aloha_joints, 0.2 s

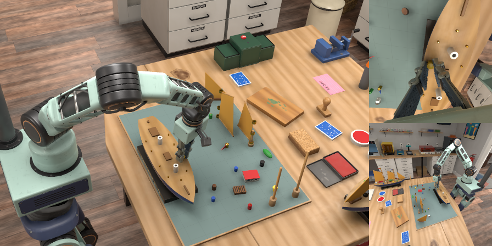R joints -114 -45 -119 119 -40 50 87, 414 -77 117, -6 17 -98, -93 -36 -1, 15. Torso joints 440. Base. Camera -90 -999 1254, 35 64 -69, 89 -46 3
[-1.994, -0.780, -2.070, 2.071, -0.696, 0.870, 1.525, 0.11, 0.440, 0.000, 0.000, 0.000]

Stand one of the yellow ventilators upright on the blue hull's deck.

[-1.999, -0.783, -2.073, 2.068, -0.697, 0.874, 1.525, 0.00, 0.440, 0.000, 0.000, 0.000]
